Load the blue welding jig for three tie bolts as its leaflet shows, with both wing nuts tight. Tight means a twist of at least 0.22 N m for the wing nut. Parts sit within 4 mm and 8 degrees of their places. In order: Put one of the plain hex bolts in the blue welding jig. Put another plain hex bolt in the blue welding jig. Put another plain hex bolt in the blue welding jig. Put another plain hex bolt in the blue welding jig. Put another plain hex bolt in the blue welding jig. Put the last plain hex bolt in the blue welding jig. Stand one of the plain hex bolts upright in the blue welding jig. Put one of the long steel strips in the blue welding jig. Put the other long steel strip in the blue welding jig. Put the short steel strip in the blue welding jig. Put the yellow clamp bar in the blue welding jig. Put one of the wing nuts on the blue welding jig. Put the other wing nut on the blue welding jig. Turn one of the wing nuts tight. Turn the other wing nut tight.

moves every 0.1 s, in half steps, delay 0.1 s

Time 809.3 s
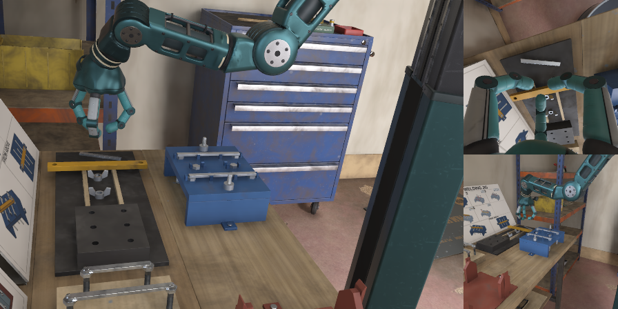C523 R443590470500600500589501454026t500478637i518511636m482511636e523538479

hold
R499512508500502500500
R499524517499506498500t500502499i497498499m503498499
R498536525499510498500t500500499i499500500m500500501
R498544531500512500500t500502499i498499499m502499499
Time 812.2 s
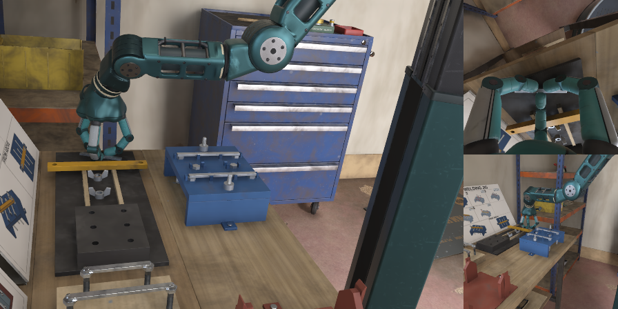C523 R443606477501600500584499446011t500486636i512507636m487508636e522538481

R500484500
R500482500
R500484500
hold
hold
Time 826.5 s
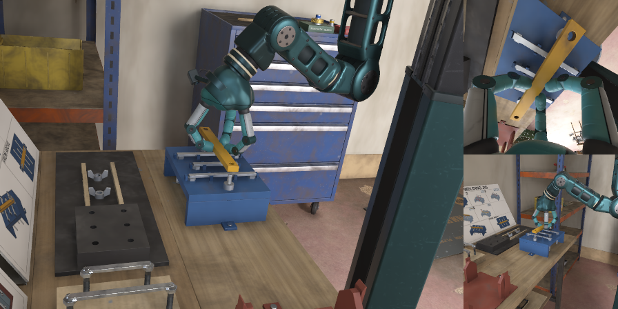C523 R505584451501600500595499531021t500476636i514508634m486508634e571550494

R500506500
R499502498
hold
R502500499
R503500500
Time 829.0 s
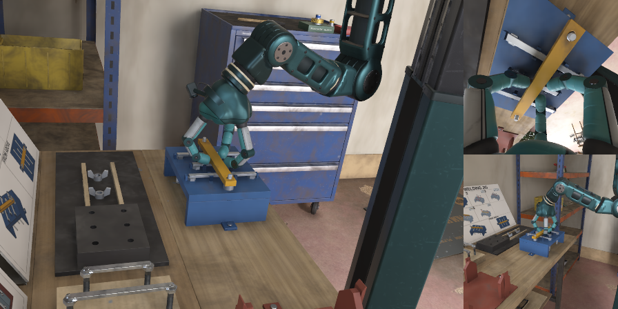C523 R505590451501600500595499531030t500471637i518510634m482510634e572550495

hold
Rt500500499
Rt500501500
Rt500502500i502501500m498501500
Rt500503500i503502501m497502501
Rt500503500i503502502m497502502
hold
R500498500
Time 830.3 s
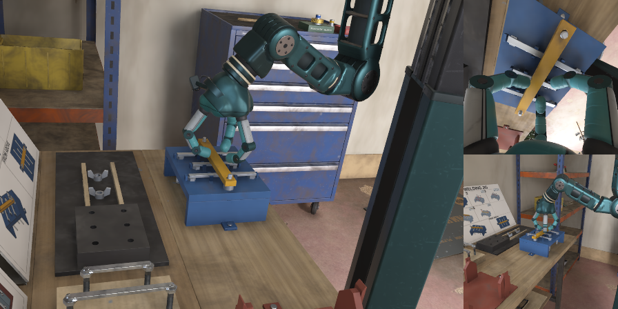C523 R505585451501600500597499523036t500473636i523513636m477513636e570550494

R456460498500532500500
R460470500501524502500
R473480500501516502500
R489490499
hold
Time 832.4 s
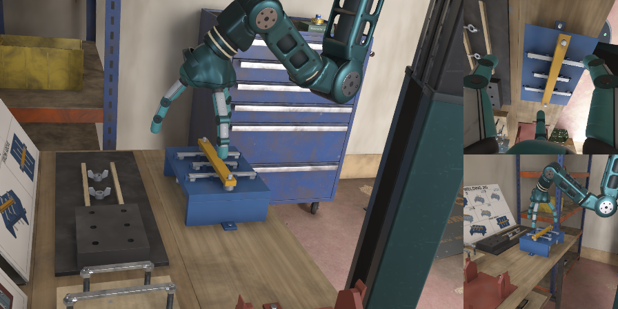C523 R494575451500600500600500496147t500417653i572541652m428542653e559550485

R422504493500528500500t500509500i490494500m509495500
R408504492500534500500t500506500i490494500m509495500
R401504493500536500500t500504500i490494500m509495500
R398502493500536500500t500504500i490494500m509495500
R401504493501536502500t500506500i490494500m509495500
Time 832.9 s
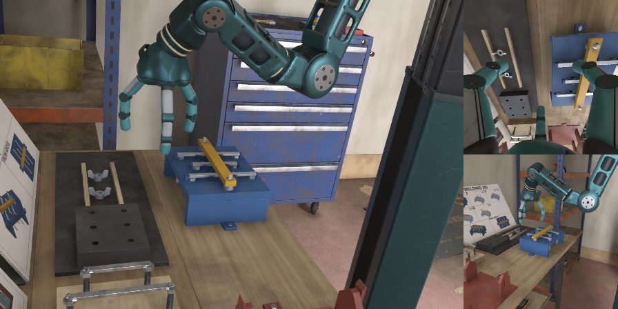C523 R474577450501600500595499470115t500433653i556532653m443533653e542546476

R410510494501536502500t500508500i490494500m509495500
R420522493500536503500t500508500i490494500m510495500
R439540494500536503500t500508500i490494500m510494500
R459554496501534502500t500508500i490494500m510494500
R477548498501526502500t500508500i490494500m510494500
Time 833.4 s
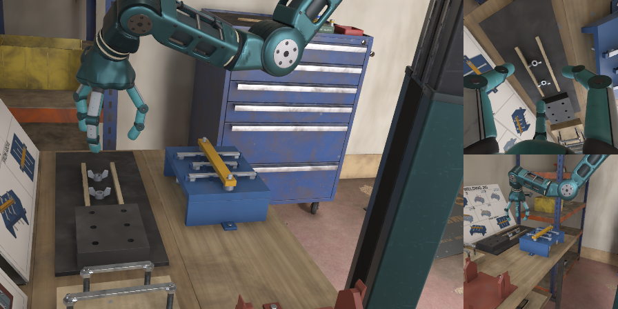C523 R451582448501600500580499440085t500443653i540523653m457525653e522535468

R492534499500516503500t500509500i489494500m511494500
R500518500t500512500i489494500m511494500
Rt500512500i489494500m511493500
Rt500513500i489494500m511493500
R500500500t500513500i490494500m512493500
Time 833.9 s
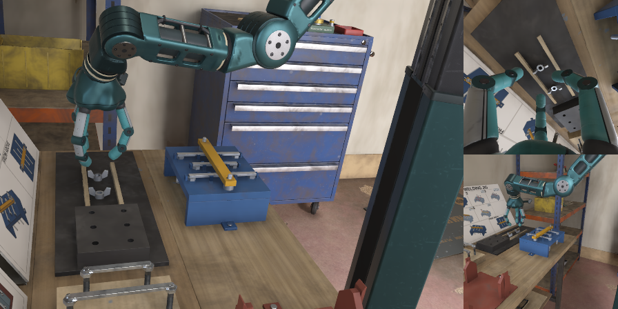C523 R448590448500600500571500430050t500460653i525514653m473516653e519532466

Rt500513499i495497499m506497499
Rt500513499i496498499m506497499
Rt500502500i497498499m503498499
Rt500503499i492495497m509495497
Rt500501500i500500501m501500500
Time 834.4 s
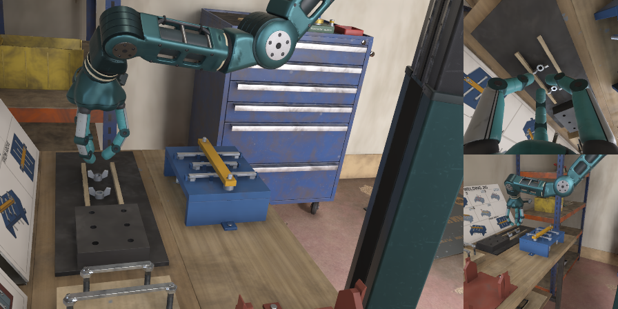C523 R448590448500600500571500430021t500478652i515509652m484509652e519532466

Rt500504500i502501501
Rt500504500
Rt500502500i501500500m499500500
Rt500504498i493496496m508496497
Rt500502500i501500500m500500501
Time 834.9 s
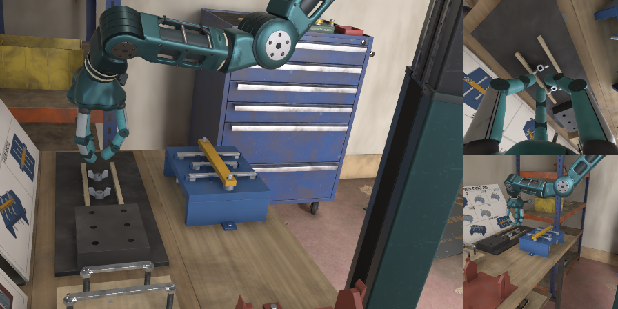C523 R448590448500600500571500430018t500481652i514508652m485508652e519532466

Rt500504499i495497498m504498498
Rt500498501i504502502m496502501
Rt500499501m497502501
hold
hold
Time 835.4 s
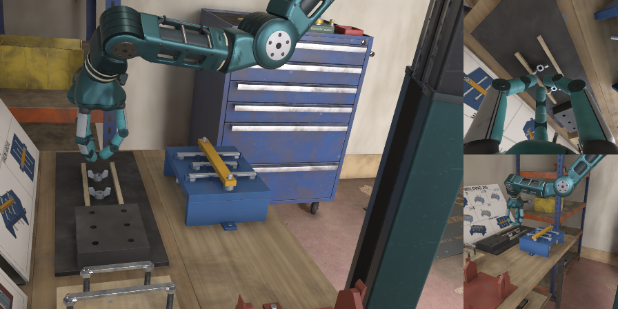C523 R448590448500600500571500430015t500483652i513508652m487508652e519532466

R504506505
R509514508
R516524512
R522530516
R519530515
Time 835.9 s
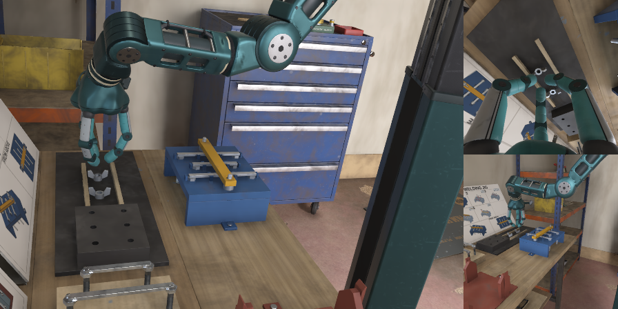C523 R450593450500600500571500430017t500483652i515508652m486508652e521534467

R511526509
R503520503
R500518500
R500512500
hold
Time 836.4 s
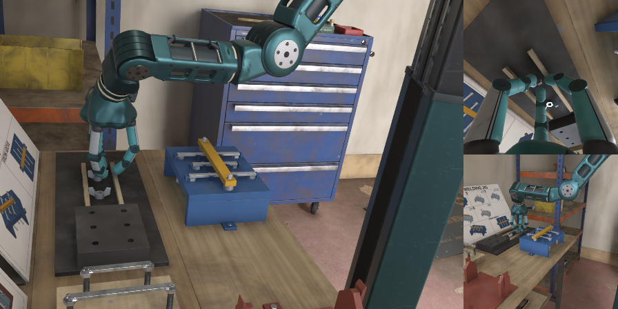C523 R452599452500600500571500430017t500483652i515508652m486508652e524536469

R500504500499500498500
Rt500504500i498499501m503498500
Rt500505500i497498501m504498500
Rt500505500m504498500
Rt500504500i496498500m504498500
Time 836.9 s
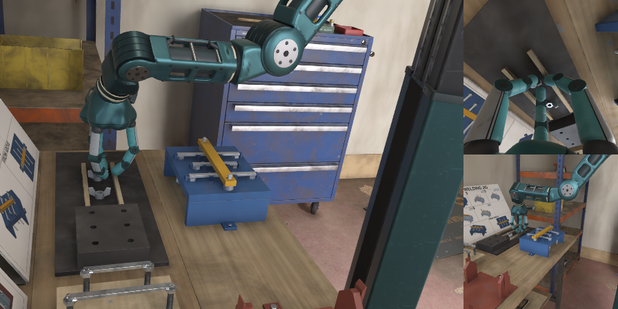C523 R452599452501600500571499430012t500486652i513508652m487507652e523536469

Rt500502499i497498499m503498499
Rt500505497i493496496m507496496
Rt500508496i490494495m511494494
Ri491495495
R500496500i494496497m508495496
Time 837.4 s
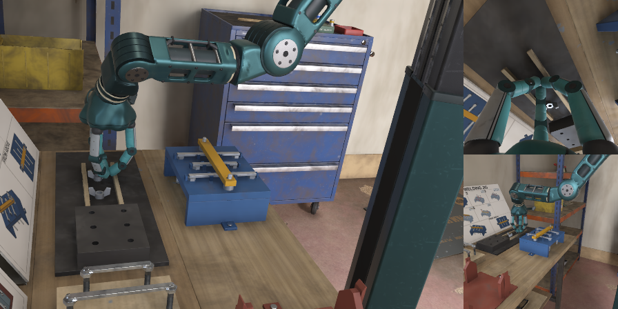C523 R452600452501600500571499430001t500491651i507504650m492505651e523536469

R500490500t500505497i495497497m507496496
R500480500t500504498i497498498m506496497
R500468500m506496497
R500454500500494500500m506496497
R500438500500482500500
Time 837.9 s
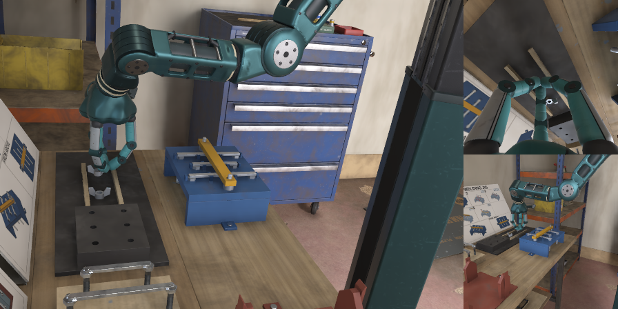C523 R452596452500600500571499430001t500490651i507504651m492505652e524536469

R503428500500472500500
R507426499500468500500
R517432496500466500500t500506497i495497497m507495495
R536442490500464500500t500507497i494496496m508494495
R555458484502466499500i493495496m509494495
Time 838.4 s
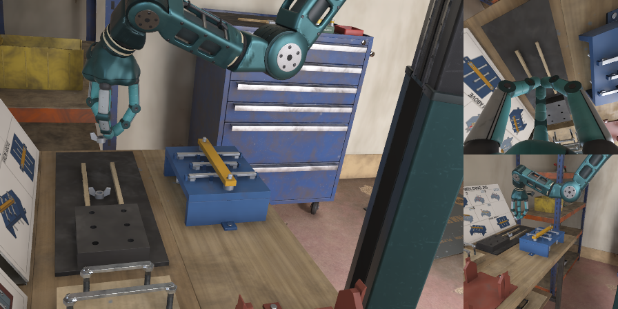C523 R454577451500600500586500449001t500490651i507504651m492505652e526538471

R578476477502468499500m508494495
R596490470499468498500i494496496m508494494
R603498469499470498500i494496496m508494494
R601500470500470500500i494496496m508494495
R601502470500470500500i494496496m508494495
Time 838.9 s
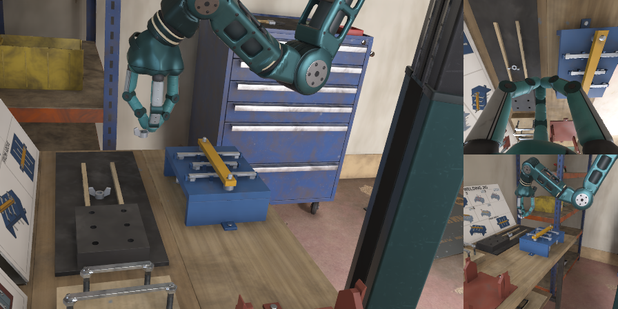C523 R476571444500600500598500478001t500491652i507504650m492505651e541545473

R601502470500470497500i494496496m508494495
R601502470500470497500i494496496m508493495
R598500470499470498500i494496496m508493495
R588502473499474498500i494496496m508493495
R568506478500480497500i494496496m508493495
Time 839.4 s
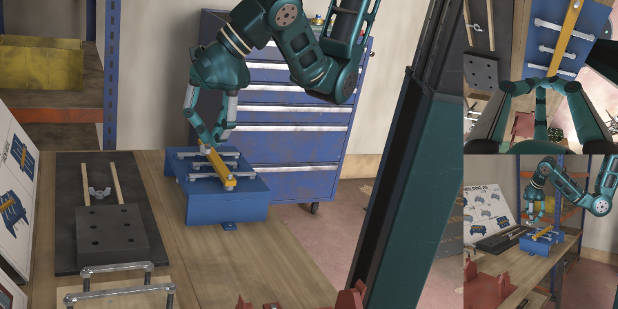C523 R503571436499600500600501507001t500491652i507504650m492505651e557549480

R541512486500488497500i494496496m508493495
R518516493i495496497m507494496
R506512498t500504498i497497498m505495497
R502504499499500498500i497497498m505495497
R500500500i497497498m505495497
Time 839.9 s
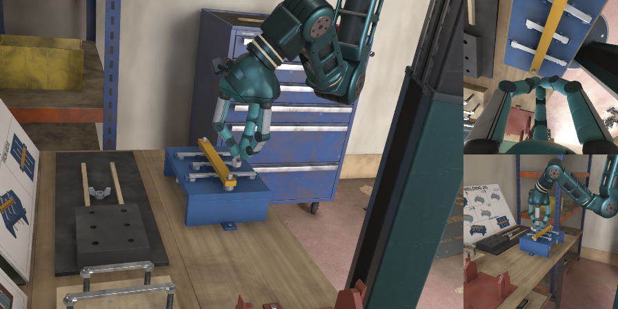C523 R513574433500600500599500517001t500491652i507504650m492505652e561550483

Ri497497498m505495497
R498502501i497497498m505494497
R494510505i497497498m505494497
R492516509i497497498m505494497
R492520509i497497498m505494496
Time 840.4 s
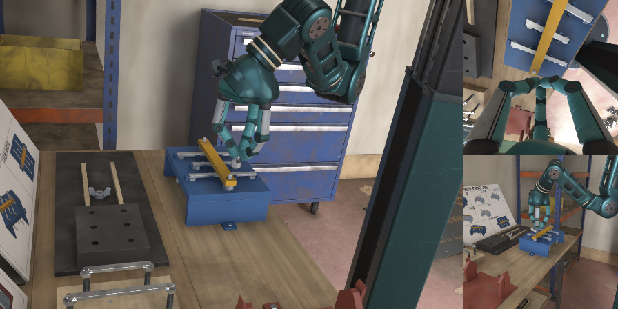C523 R513575433501600500599500517001t500491652i507504651m492505652e562550484

R494520508i497497498m505494496
R495516504i497497498m505494496
R498512501i497497498m504494497
R497508500i497497498m504494497
Ri497497498m504494497
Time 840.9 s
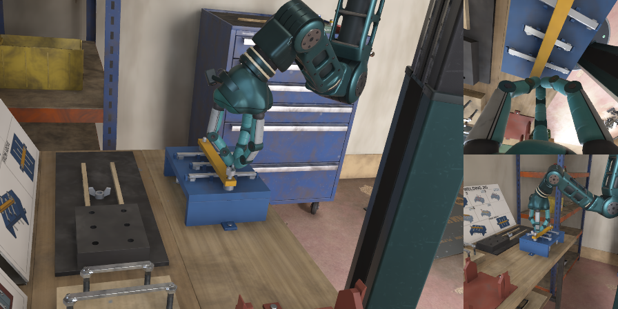C523 R511579435501600500599499517001t500491652i507504651m492505652e563550486

R500500497i497497498m504494497
R500498497t500506497i496496497m505494496
R502498499i494495496m506493495
R500498500t500507497i493495496m507492495
R499500498t500507496i494495496m507492495
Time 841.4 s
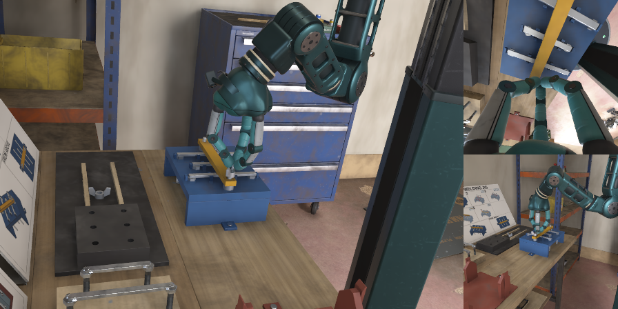C523 R511580435501600500599499517001t500491652i507504651m492505652e563550487

R500502497500504500500i494495496m507492495
R503502497500520500500i494495496m507492495
R505500496500534500500i494495496m507492495
R505500496500538500500i494495496m507492495
R503500495500538500500i494495496m507492495
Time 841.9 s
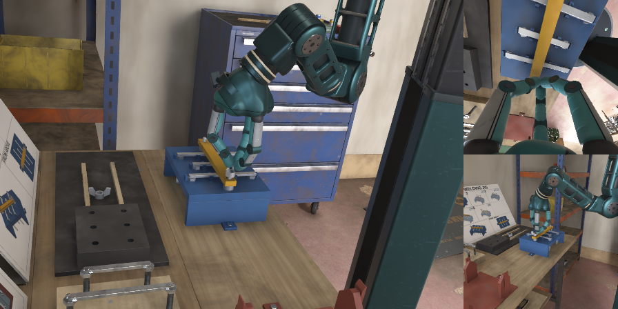C523 R512580435500600500600500504001t500491651i507504650m492505652e563550485

R505500493500540500500i494495496m507492495
R505500493500540500500i494495496m507492495
R503500495500540500500i494495496m507492495
R502500493500536500500i494495496m507492495
R500496494500522500500i494495496m507492495
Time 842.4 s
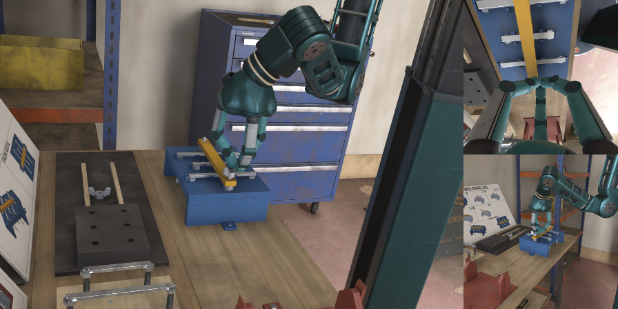C523 R513580434500600499595500468001t500491651i507504650m492505652e560550481

R500492497i494495496m507492495
Ri494495496m506492495
Ri494495496m507492495
Ri494495496m507492495
Ri494495496m507492495
R499496498500500500500t500505498i496497498m504494497
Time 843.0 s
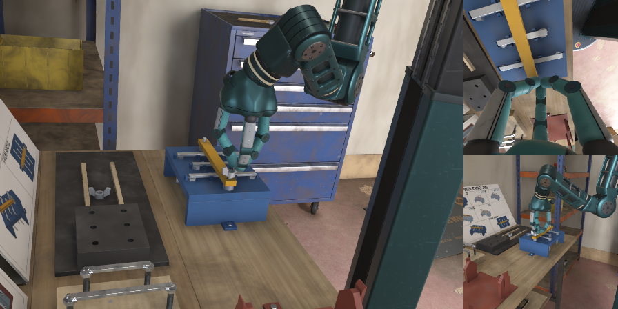C523 R513579434500600500591500459001t500491651i507504650m492505652e559549479

Rt500501499i499499499m501499499
Rt500499500i501500500m499500500
Rt500499500i502501500m499501500
Rt500498500i502501500m498501500
Rt500497500i502501500m498501500
Rt500497500i503502500m497502500
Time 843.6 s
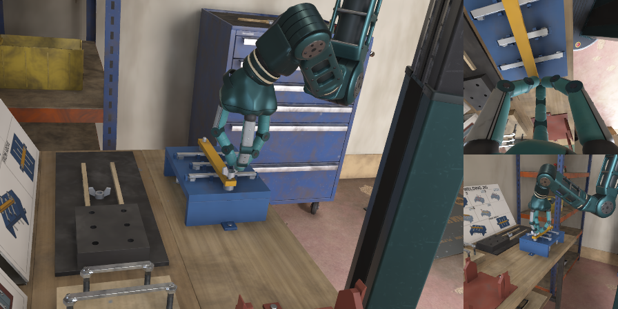C523 R513579434500600499591500459005t500488652i509505651m490506652e559549478

Rt500497500i503502501m497502500
Rt500497500i504502501m497502500
R500500500i503502501
R500496500i502501501
R500484500500496500500t500499501i501501501
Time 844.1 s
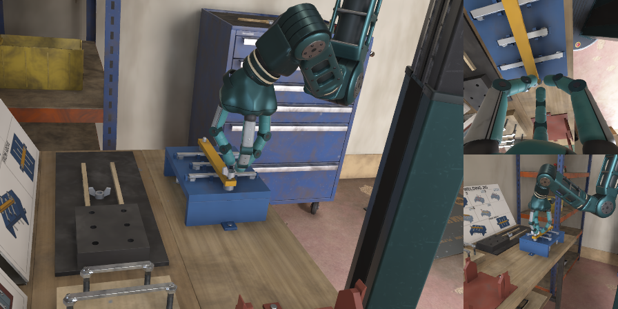C523 R513579434500600500591500459015t500484652i513508652m486508652e559549478

R492476499500492500500
R465474499500486500500
R433478500500480500500
R411492498500478500500
R397504497500478500500
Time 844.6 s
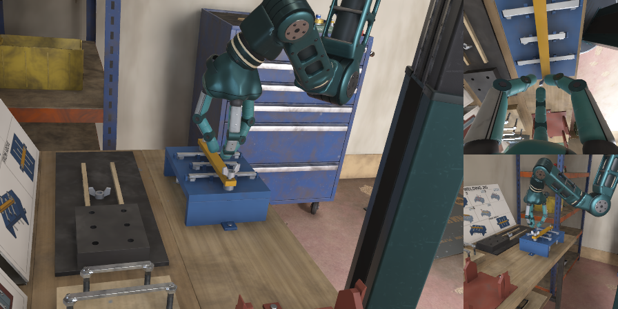C523 R503573434501600500596499471016t500483653i514508652m486508652e555548475

R394508497501476502500
R394508497500476503500
R394508497498478501500
R395510499498478501500
R397518497500476503500
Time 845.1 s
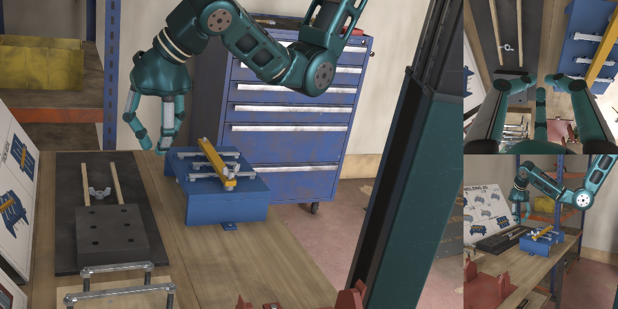C523 R475576433501600500600499492016t500483653i514508652m486508652e541544470

R407530497500474503500
R429548498498472501500
R457558500497472503500
R482550500498480504500
R496532498500488503500
